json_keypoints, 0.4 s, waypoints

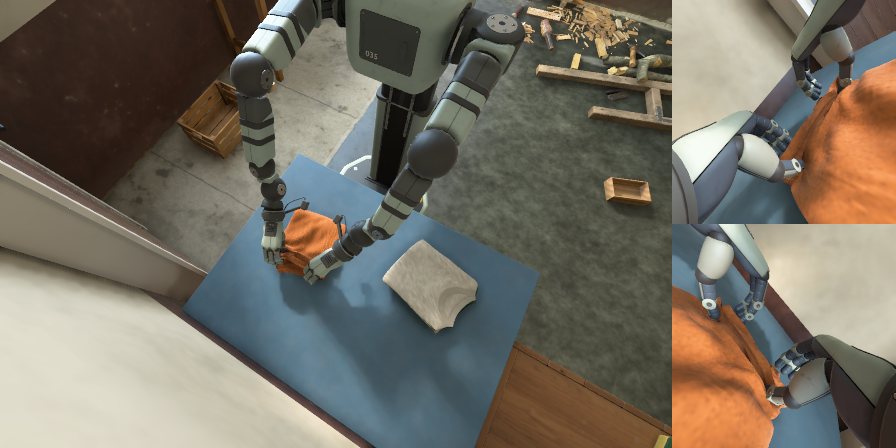R 626 -50 860, 31 23 -92, 86 35 38, 27, tips 12 17 104, 17 56 105, 3 57 105, -10 57 102. L 616 57 859, 30 -23 -92, -86 35 -37, 21, tips 12 -20 105, 18 -55 106, 3 -54 105, -11 -54 102. Base. Camera 744 256 1748, -30 -23 -93, -51 86 -5
{"right": {"points": [588.6, -77.6, 970.9, 606.0, -58.4, 851.5, 646.1, -42.1, 869.1], "thumb": [12.3, 17.1, 104.4], "index": [17.4, 56.2, 105.1], "middle": [3.3, 56.5, 105.3], "ring": [-10.4, 57.0, 102.3]}, "left": {"points": [579.6, 84.7, 970.0, 598.2, 63.9, 851.4, 633.7, 49.3, 866.7], "thumb": [12.2, -20.5, 104.6], "index": [17.7, -54.6, 105.5], "middle": [3.4, -54.1, 105.2], "ring": [-10.7, -54.5, 102.2]}, "base": [0.0, 0.0, 0.000]}

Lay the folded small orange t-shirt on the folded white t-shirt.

{"right": {"points": [596.6, -74.8, 973.4, 605.7, -58.9, 851.2, 656.7, -38.1, 871.9], "thumb": [12.1, 9.3, 104.4], "index": [17.5, 62.2, 105.1], "middle": [3.3, 62.7, 105.3], "ring": [-10.4, 62.9, 102.3]}, "left": {"points": [588.0, 81.5, 972.7, 599.4, 63.1, 852.0, 643.2, 45.2, 869.5], "thumb": [12.2, -14.3, 104.0], "index": [17.7, -58.9, 105.5], "middle": [3.4, -59.2, 105.4], "ring": [-10.7, -59.2, 102.2]}}
